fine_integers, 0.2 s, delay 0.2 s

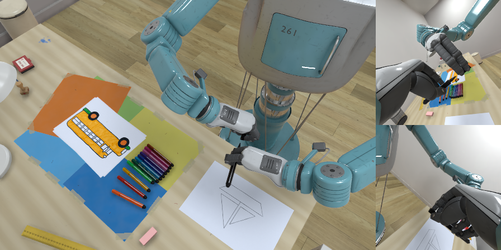R 461 -65 266, -23 22 -95, 2 97 22, 6, tips 15 36 124, 21 57 126, 5 57 125. L 532 -58 247, -19 -50 -84, -16 86 -48, 6, tips 15 -36 124, 21 -57 125, 4 -57 125. Camera 850 -40 875, -49 -23 -84, -40 92 -2
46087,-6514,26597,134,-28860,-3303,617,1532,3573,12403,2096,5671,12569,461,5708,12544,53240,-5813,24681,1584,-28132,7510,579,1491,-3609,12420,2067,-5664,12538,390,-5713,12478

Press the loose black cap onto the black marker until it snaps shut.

47463,-6676,26328,615,-28906,-3306,0,1572,4228,12204,2128,5189,12362,382,5558,12480,53255,-5796,24673,1610,-28113,7506,0,1732,-5581,11661,2054,-4414,12020,430,-5092,12201
